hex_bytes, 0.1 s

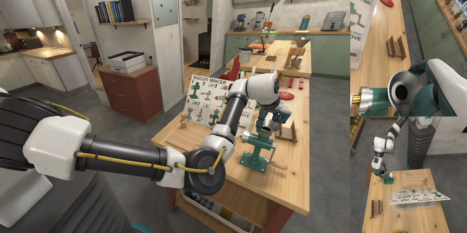R 332 405 492, 0 100 0, 90 0 44, 76, tips 15 3 124, 24 96 125, 6 92 125, -10 42 56, -22 42 51. Base. Camera 1492, -4 56 83, 100 8 0

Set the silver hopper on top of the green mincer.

7FD7FF8108008008005B980179B80C7FD8447FE7FF821802800800800800800800800800800
